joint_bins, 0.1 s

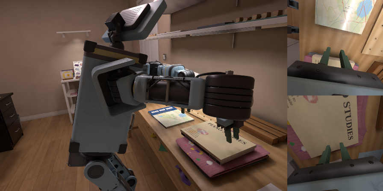R joints 118 63 -115 112 79 -67 -41, 470 -336 114, 19 -1 -98, 98 6 19, 30. L joints 100 10 -90 93 82 -89 -4, 435 -22 126, 0 1 -100, 100 6 0, 30. Torso joints 471. Base. Camera -62 -808 535, 28 91 -31, 95 -31 -7

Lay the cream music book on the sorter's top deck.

129 127 124 116 139 126 112 69 126 120 127 117 127 130 125 71 129 128 128 128
